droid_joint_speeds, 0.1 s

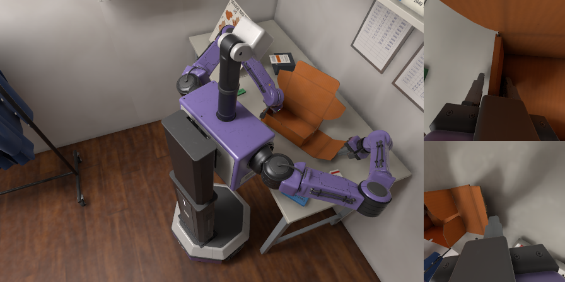R joints 97 63 69 88 -39 -78 31, 531 -298 49, -1 43 -90, 11 -90 -42, 0. L joints 110 22 52 113 -88 -83 122, 491 110 27, 44 25 -87, 8 -97 -23, 42. Torso joints 699. Base. Camera -363 -432 1086, 36 44 -82, 79 -62 1

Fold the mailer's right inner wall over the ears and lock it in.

[0.10, -0.01, 0.21, 0.39, -0.28, 0.03, 0.57, 1.00, 0.02, 0.01, 0.01, -0.01, 0.03, -0.01, -0.03, 0.55, -0.007, 0.000, 0.000, 0.00]
